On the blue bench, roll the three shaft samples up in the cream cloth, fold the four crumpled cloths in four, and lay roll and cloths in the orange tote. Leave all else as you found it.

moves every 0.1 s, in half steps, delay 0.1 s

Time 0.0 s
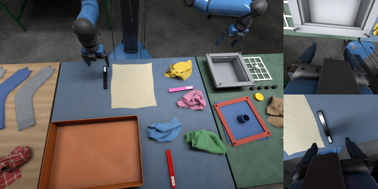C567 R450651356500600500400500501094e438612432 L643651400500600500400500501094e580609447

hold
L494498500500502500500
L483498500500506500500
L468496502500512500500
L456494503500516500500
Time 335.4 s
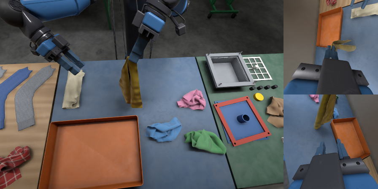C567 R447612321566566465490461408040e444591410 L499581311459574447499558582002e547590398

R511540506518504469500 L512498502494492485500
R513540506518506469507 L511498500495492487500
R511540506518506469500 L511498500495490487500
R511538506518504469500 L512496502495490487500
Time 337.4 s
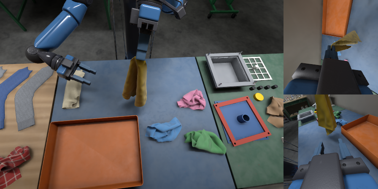C567 R452631323590534474473500404050e439590404 L504580312485576436501564576002e545590399

hold
hold
hold
hold
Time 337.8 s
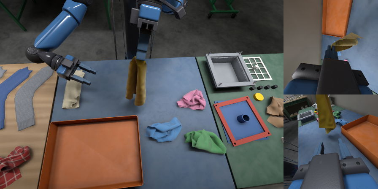C567 R452631323590534474473500404050e439590404 L504580312485576436501564576002e545590399

hold
hold
hold
hold
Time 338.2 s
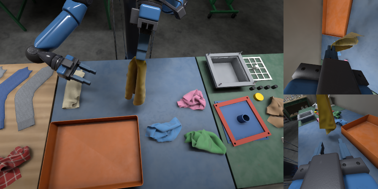C567 R452631323590534474473500404050e439590404 L504580312485576436501564576002e545590399

hold
hold
hold
hold
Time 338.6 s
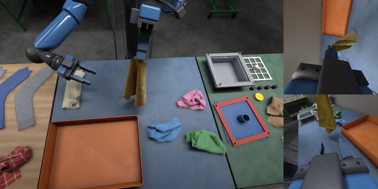C567 R452631323590534474473500404050e439590404 L504580312485576436501564576002e545590399

hold
hold
hold
hold
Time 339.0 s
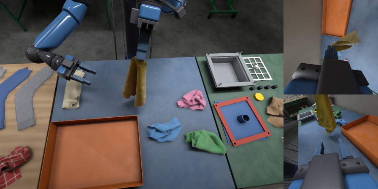C567 R452631323590534474473500404050e439590404 L504580312485576436501564576002e545590399

hold
hold
hold
hold
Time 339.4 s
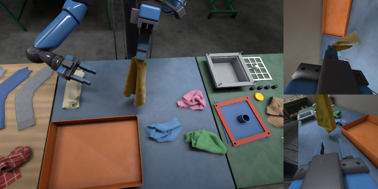C567 R452631323590534474473500404050e439590404 L504580312485576436501564576002e545590399

hold
hold
hold
hold
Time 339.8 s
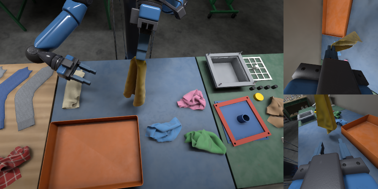C567 R452631323590534474473500404050e439590404 L504580312485576436501564576002e545590399

hold
hold
hold
hold
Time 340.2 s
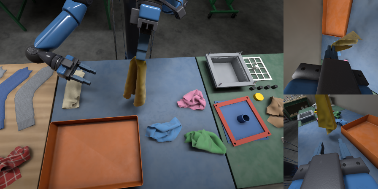C567 R452631323590534474473500404050e439590404 L504580312485576436501564576002e545590399

hold
hold
hold
hold
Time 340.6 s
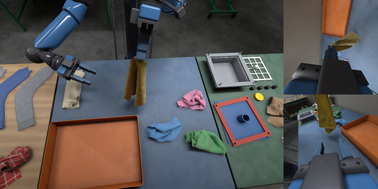C567 R452631323590534474473500404050e439590404 L504580312485576436501564576002e545590399

hold
hold
R503500501 L502500499500498500500
R506500500500502500500 L502500499500496500500
R511500500499506498500 L500500500500494500500
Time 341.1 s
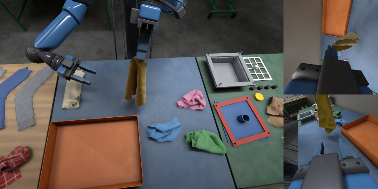C567 R453631323590534474472500404050e440590405 L504580312485576436501564577002e544590399

R513500499499508498500 L500498500500492500500
R517500500497510499500 L502498499500488500500
R522502500497512499500 L502498499500486500500
R523502499499514498500 L502500499500484500500
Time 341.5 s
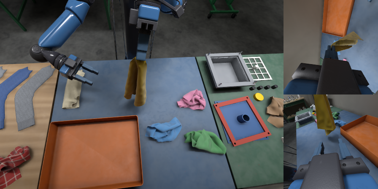C567 R455631323589533469467500405050e442591408 L504580312489576436496564577002e544589399

R528502500499516498500 L504500499500482500500
R530500499499516498500 L504500499500480500500
R528502500499516498503 L502498499500480500500
R528502500499516496500 L501498497499480498500
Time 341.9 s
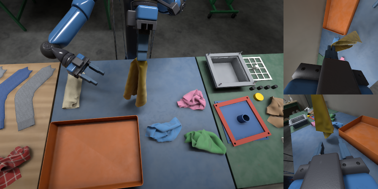C567 R461631323585532459457499410050e446591415 L505580311498576435486564576002e542589397

R528502500497516497500 L503500497500480500500
R528502500497516499500 L502500499500480500500
R530502499499518498500 L502498499498480501500
R530502499499518498500 L502500499500480500500
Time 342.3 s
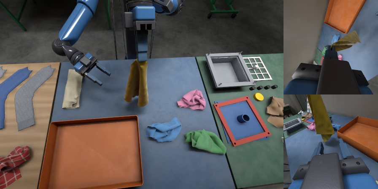C567 R467632322580530449446499416053e449590423 L505580311508576435475564572002e539588395

R529502501497516499500 L502500499500480500500
R528502500497516497500 L502498499500480500500
R528502500499516496500 L502500499500480500500
R528502500499516498500 L502500499500480500500
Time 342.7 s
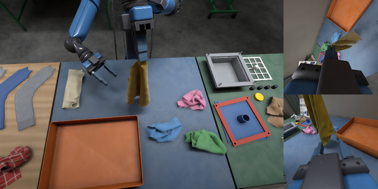C567 R474633322573528438436499423053e450589431 L506580311518576437464564568002e536587393

R526502500499516498500 L502500499500480500500
R524502501499516498500 L502498499500482500500
R522500500499514498503 L503498501500486500500
R517500500497510499500 L503500501500488500500
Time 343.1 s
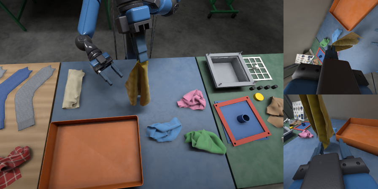C567 R480633322566527430427500432053e447588437 L506580310527576441455564562002e533586391

R513500501497508499500 L500500500500490500500
R510502503 L500500500500494500500
R504500500500502500500 L500500500500496500500
R502500499
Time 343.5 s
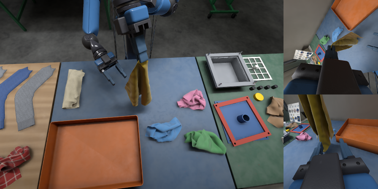C567 R483634322562526426423499436056e445587439 L506580310531576443450564558002e531585390

hold
hold
hold
hold
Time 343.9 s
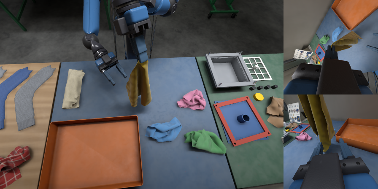C567 R483634322561526425423499436056e444587439 L506580310531576443450564558002e531585390

hold
hold
hold
hold
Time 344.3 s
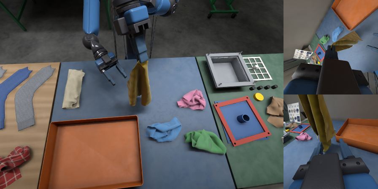C567 R483634322561526425423499436056e445587439 L506580310531576443450564558002e531585390

hold
hold
hold
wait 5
R506500498500502500500
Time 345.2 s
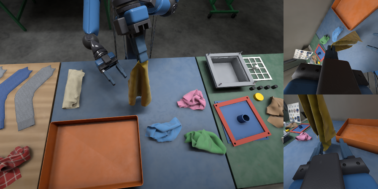C567 R483634322561526425423499436056e445587439 L506580310531576443450564558002e531585390

R511502496500504500496
R517504493502504499500
R522508489503504501492
R528510484501504502500
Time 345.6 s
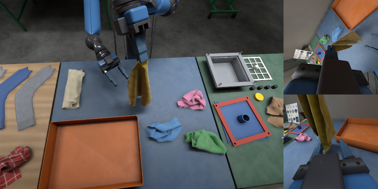C567 R486634321559526424421500438056e443588439 L506580310531576443450564558002e531585390

R530512479501506502488
R525510477
R518508480
R510504483
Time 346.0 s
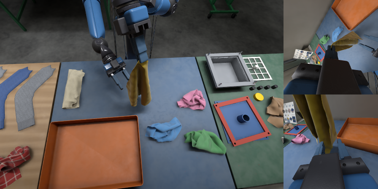C567 R492637316557527422419500441044e441589434 L506580310531576443450564558002e531585390

R507504491
R504502494
R502500499500500500497
R500500500500500500497
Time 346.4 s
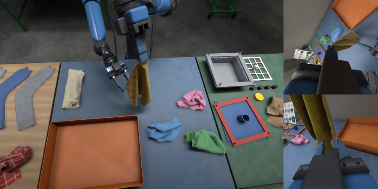C567 R493637314557527422419499441044e441589430 L506580310531576443450564558002e531585390

hold
hold
R500498500500500500484
hold
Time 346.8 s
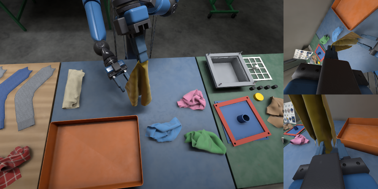C567 R493638314557527422419499441034e441589430 L506580310531576443450564558002e531585390

R501500502
hold
hold
R500500500500500500486
hold
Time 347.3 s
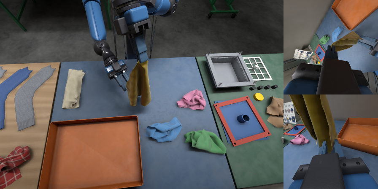C567 R493638314557527422419499441019e441589430 L506580310531576443450564558002e531585390

hold
hold
R500498500500500500488
hold
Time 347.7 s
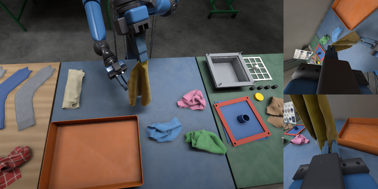C567 R493638314557527422419499441005e441589430 L506580310531576443450564558002e531585390

hold
hold
hold
hold
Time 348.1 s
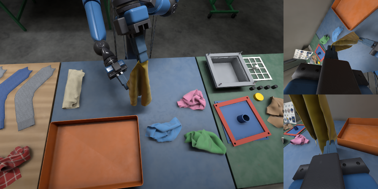C567 R493637314557527422419499441002e441589430 L506580310531576443450564558002e531585390

hold
hold
hold
R496496501501498502500 L503498503501502502500
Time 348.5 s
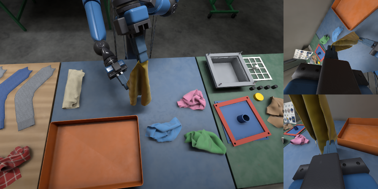C567 R493637314557527422419499441002e441589430 L506580310531576443450564558002e531585390

R493490505500496506500 L508498503501504502500
R490484506502496510500 L511498506501506502500
R486480508503494514500 L514496509501508504500
R482476509503492518500 L517494510503512503500
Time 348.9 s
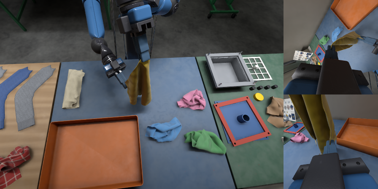C567 R491635315557532424421496439002e441589432 L508580311528577442451563560002e533586391

R478472511502490521500 L519494510504514505500
R478468509503490523500 L522496511504514505500
R480466508504490522500 L521496509504514505500
R480466508504488522500 L519496510504516505500
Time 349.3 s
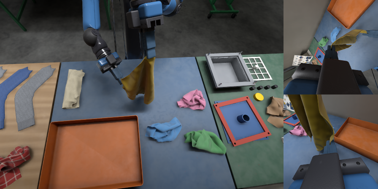C567 R486628317557544430428484432002e442588436 L513579314518580442457559568002e538587393

R480466508503488523500 L517494510504516505500
R481464507503490523500 L517496510504514505500
R482464509503490523500 L515498511506514504500
R484464509504490522500 L515498511505516502500
